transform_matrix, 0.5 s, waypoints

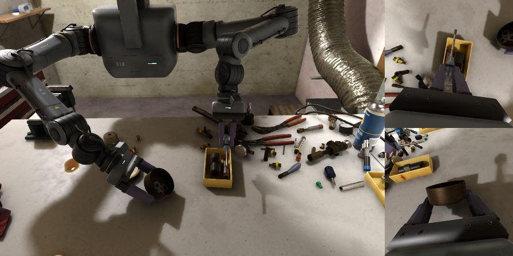R 601 121 31, 15 82 -55, 99 -17 1, 81. L 477 338 95, 41 -3 -91, -8 -100 0, 22. Base. Camera 1095 251 555, -83 -2 -55, -1 100 -2
right matrix: 0.091 0.985 0.146 0.601 0.545 -0.172 0.820 0.121 0.833 0.005 -0.553 0.031; gripper: 0.081
left matrix: 0.907 -0.080 0.414 0.477 -0.074 -0.997 -0.031 0.338 0.415 -0.002 -0.910 0.095; gripper: 0.022
base: 0.000 0.000 0.000

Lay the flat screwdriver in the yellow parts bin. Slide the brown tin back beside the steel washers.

right matrix: 0.094 0.986 0.141 0.602 0.549 -0.169 0.818 0.122 0.830 0.001 -0.557 0.030; gripper: 0.079
left matrix: 0.907 -0.081 0.414 0.477 -0.074 -0.997 -0.032 0.338 0.415 -0.001 -0.910 0.095; gripper: 0.020
